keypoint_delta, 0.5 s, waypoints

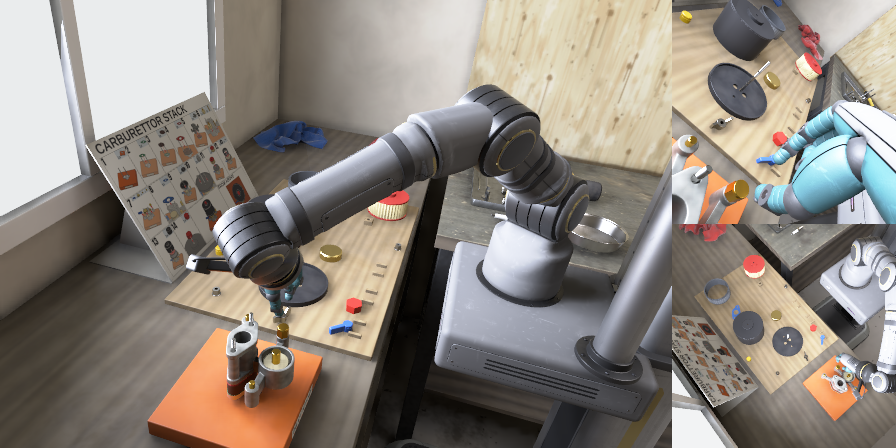R -34 446 549, 4 99 10, 32 -10 94, 12, tips 12 22 104, 13 57 106, 5 36 62. Base. Camera 1430, 4 49 87, 100 -9 0

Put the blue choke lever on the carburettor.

R527516533501500499487502491t501505499i500495499m500500500 B500500500
